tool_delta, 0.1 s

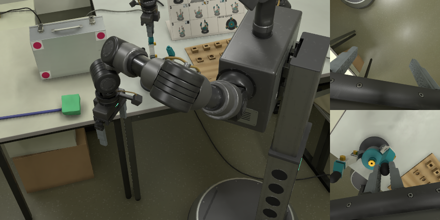R -105 1246 1724, 0 100 0, 28 0 96, 18. L -187 1011 921, 0 100 0, -42 0 -91, 110. Base. Camera 1494, -2 71 70, 100 3 0

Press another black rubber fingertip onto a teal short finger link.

R500500508500500500482 L500500500 B500500500
